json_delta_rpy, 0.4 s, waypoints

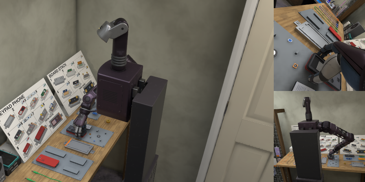R 321 -173 874, 2 2 -100, 3 100 2, 58, tips 12 4 105, 20 74 105, 5 74 106, -8 34 55, -18 33 50. Base. Camera -373 1086 2077, 25 -81 -53, -93 -34 9

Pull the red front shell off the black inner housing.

{"arm": {"position": {"x": 3.5, "y": 0.3, "z": 0.1}, "thumb": {"thumb_x": 0.1, "thumb_y": -0.8, "thumb_z": 0.0}, "index": {"index_x": 0.0, "index_y": -0.2, "index_z": 0.0}, "middle": {"middle_x": 0.0, "middle_y": -0.2, "middle_z": 0.0}, "ring": {"ring_x": 0.0, "ring_y": -0.3, "ring_z": 0.0}, "little": {"little_x": 0.2, "little_y": 0.0, "little_z": 0.1}}, "base": {"forward": 0.3, "left": 0.3, "turn_left": 0.0}}
